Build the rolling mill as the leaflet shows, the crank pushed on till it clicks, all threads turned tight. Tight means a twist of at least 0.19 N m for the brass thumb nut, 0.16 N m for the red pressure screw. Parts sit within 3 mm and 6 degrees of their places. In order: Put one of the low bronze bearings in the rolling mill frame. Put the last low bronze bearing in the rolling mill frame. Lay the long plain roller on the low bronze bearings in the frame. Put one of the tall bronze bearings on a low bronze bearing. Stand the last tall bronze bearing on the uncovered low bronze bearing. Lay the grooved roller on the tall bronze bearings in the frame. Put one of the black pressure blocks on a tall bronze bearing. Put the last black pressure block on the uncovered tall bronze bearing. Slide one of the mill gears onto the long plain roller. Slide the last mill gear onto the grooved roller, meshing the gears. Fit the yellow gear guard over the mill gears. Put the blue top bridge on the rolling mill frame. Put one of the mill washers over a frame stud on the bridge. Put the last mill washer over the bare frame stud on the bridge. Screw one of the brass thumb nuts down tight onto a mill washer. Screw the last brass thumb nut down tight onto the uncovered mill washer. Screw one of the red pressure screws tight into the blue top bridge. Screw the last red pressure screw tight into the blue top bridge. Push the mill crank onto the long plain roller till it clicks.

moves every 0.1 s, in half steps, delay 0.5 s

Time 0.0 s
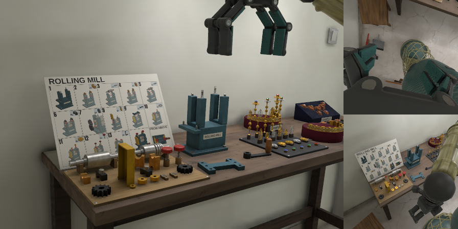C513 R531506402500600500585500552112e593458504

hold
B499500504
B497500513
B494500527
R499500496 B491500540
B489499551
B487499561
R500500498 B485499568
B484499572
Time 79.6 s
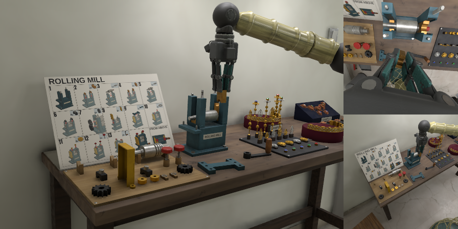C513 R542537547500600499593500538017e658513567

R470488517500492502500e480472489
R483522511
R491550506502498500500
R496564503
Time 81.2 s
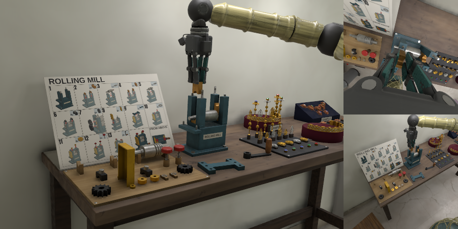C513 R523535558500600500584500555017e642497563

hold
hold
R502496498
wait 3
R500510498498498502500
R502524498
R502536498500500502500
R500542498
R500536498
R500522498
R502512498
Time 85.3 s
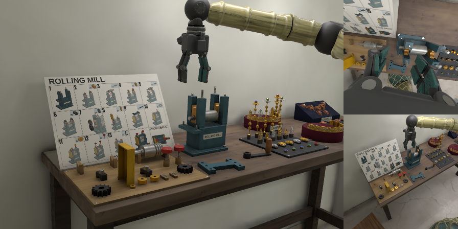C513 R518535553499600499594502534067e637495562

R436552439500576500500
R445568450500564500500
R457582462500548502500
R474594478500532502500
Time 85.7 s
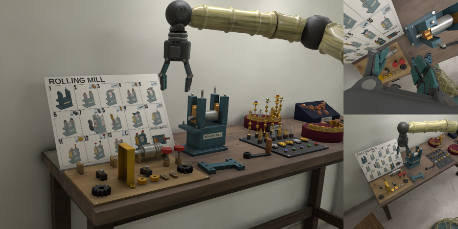C513 R500542537500600500594500466067e617491555

R486596488498518502500
R495584495
R498564498500502502500
R500544498
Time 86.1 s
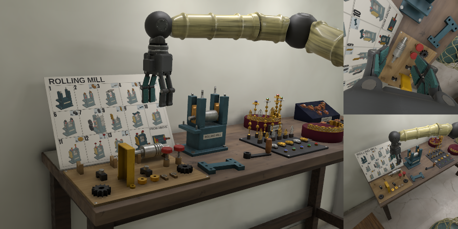C513 R488552526500600500568500427067e606491550

R502530498e499518504
R502518500e503516506
R500510502
R500502500
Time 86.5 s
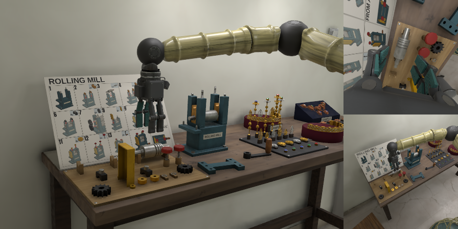C513 R484572523500600499555500417067e601498549

hold
hold
hold
hold
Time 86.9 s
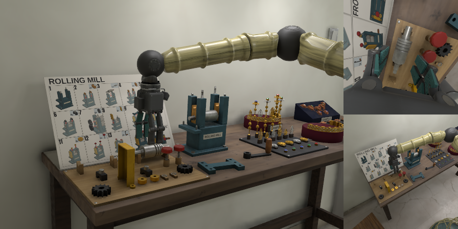C513 R484580522499600500555500416067e600502550

hold
R500508500500500500486
R500520500
R500530500
R500534500
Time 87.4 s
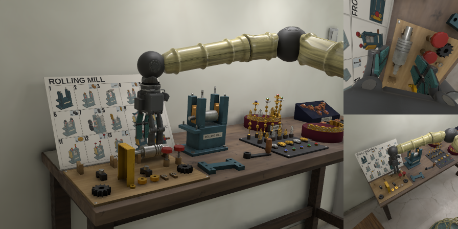C513 R484580522499600500555500416067e600502550

R500530500
R500520498
R502512498
R502508498
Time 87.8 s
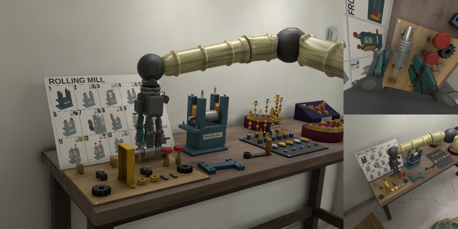C513 R484584523499600500555500416053e600504550

hold
hold
hold
R500498500500500498460
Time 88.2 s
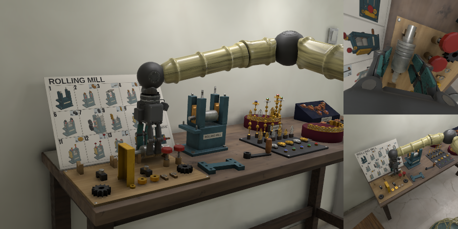C513 R484589523499600500555500416053e599506550

R500498500500500498460
R500500498500500500460
R500500500500500500460
hold
hold
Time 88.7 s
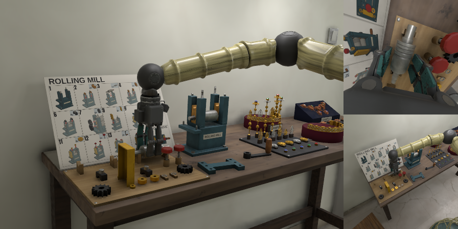C513 R484589523499600500555500416053e599506550

hold
hold
R500486498
R500468498
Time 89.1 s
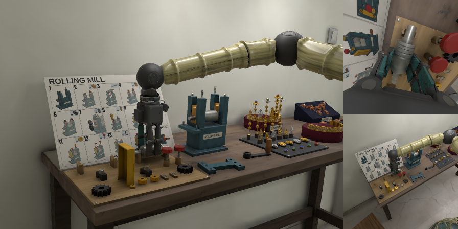C513 R484589523500600499555499416041e599506550

R500432498
R502400498
R499378496502500502500
R500376498
R504376501
R513382506e518462497
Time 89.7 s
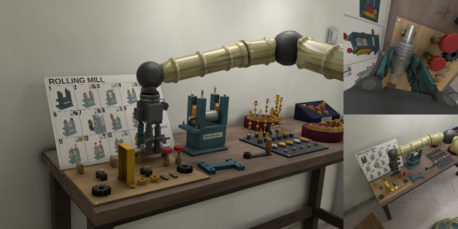C513 R484586523500600499555499416041e599505550

R527390518e527468504
R540404532e540470510
R556422546e558476519
R570438556
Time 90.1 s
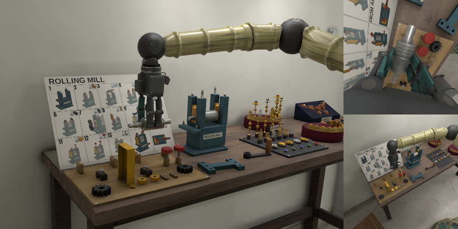C513 R484563523500600500555500416041e602495549

R579454564
R584466568
R584472568
R583472566
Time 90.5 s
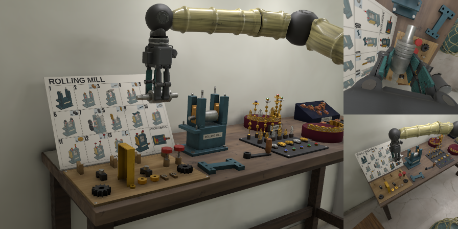C513 R491543528499600500555500416041e608488550

R583472566
R581476564
R572490555
R556508544
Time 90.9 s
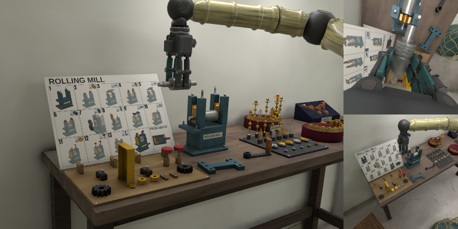C513 R508535542499600500555500416041e625487556

R539526528
R525536516
R513532508e511522506
R507520503
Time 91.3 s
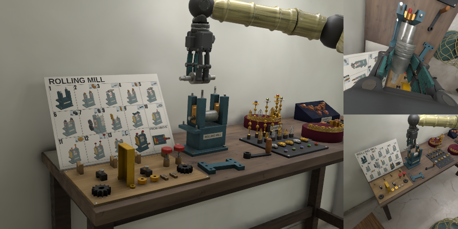C513 R527532558499600500555500416041e647491562

R502510498
R499502496
hold
hold
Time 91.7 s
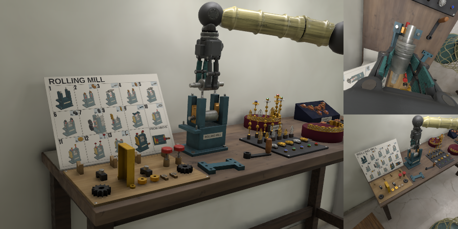C513 R533539563499600500555500416041e653495563

hold
hold
hold
hold
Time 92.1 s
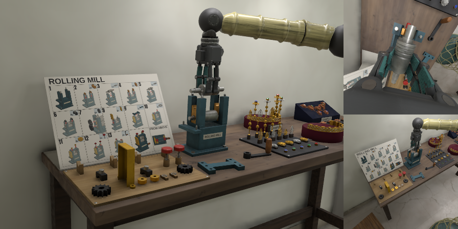C513 R533543563499600500555500416041e653497564

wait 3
R501490496
hold
R501490496
hold
hold
R501504496
R502520498502500498500
R502538498
R500546498
R502538498
R502522498
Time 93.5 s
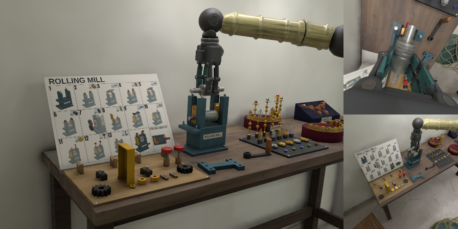C513 R533543563499600500555500416041e654497564

R501508496
R501502496
hold
hold
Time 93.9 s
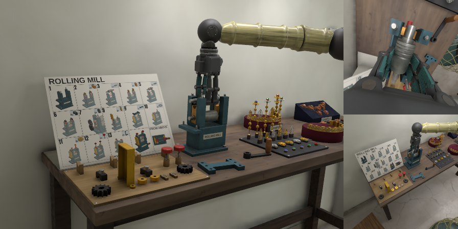C513 R533554563500600500555500416041e654500565

hold
R500500498500500500510
R500500498500500500508
R502500498
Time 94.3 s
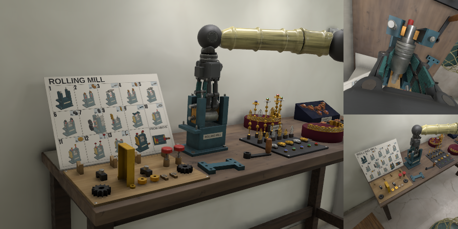C513 R533557563500600500555500416041e654501565

hold
hold
hold
hold
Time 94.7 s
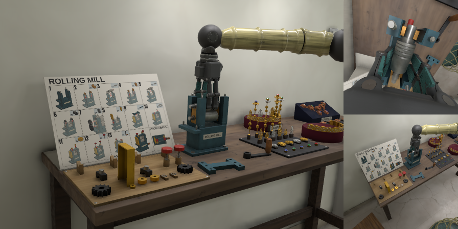C513 R533557563499600500555500416051e654501565

hold
hold
R500500500
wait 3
R500486498
R500470498
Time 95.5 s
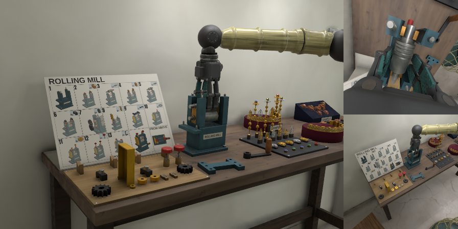C513 R533557563500600500555500416049e654501565

R500446498
R500426498
R500410498
R499410496502500500494e491474493
R497426492502496500500
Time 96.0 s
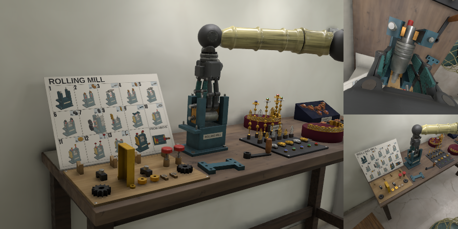C513 R533554563500600500555500416049e654501565

R492448487500492498500
R484474476500486498500
R474496464500476500500
R463520445500464500500
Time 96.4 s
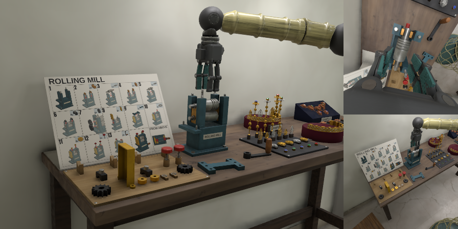C513 R533539563500600500555500416049e654496564

R454534430500454500500
R447542423500448500500
R445544422500446500500
R447546419500446500500e438510490
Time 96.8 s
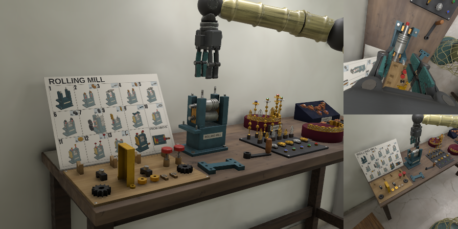C513 R531530560500600501562500421043e650492563

R447546419498446500500
R447546419498446500500
R447542419500446502500
R447544419500446500500
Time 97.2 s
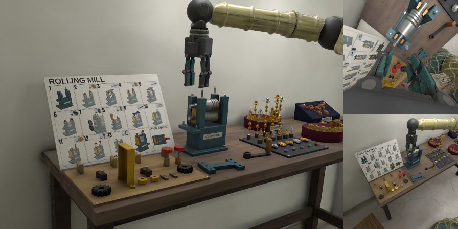C513 R520538545500600501585500447043e641491561

R447544419498446500500
R447546419498446500500
R447546419500446502500e429522475
R447544421500446502500
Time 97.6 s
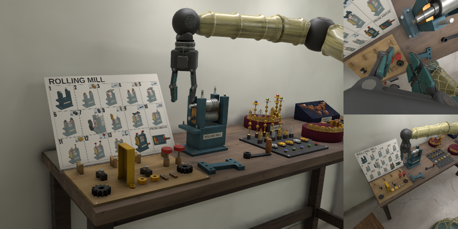C513 R509548528501600500599499486043e627493558

R447548423498448500500
R455556434498454500500
R465564445500462500500
R476564463500476502500
